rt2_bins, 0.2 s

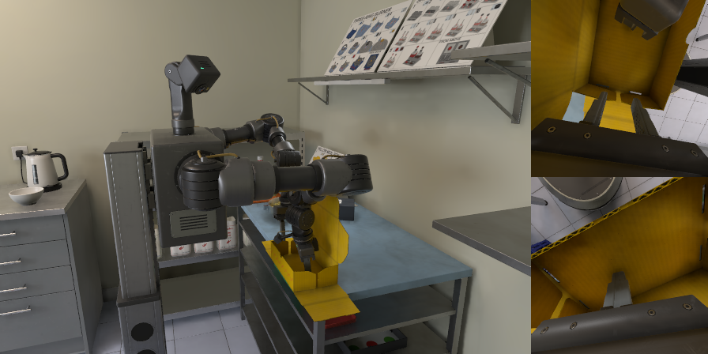R 427 -44 865, 18 6 -98, 22 97 10, 0. L 420 104 929, 0 -14 -99, -100 2 -1, 43. Base. Camera -37 -1055 1479, 29 92 -25, 95 -30 -1

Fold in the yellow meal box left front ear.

0 127 126 143 134 127 129 255 129 128 128 127 128 128 148 128 128 128
